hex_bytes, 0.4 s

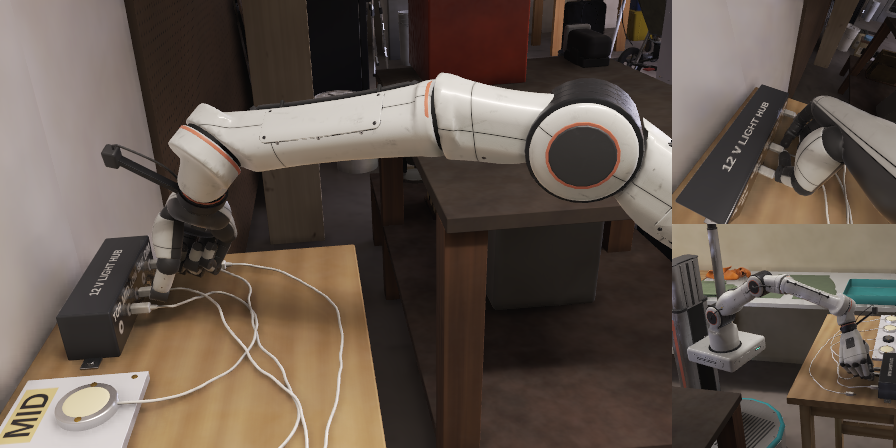R -293 478 820, -40 90 -20, -7 18 98, 0, tips 20 50 155, 26 77 157, 9 64 89, -14 61 80, -31 60 72. Camera 503, -3 42 91, 100 6 0

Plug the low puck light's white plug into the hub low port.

7A17F87DC7FF800802FFF800800800800800800800800800800800800800800800
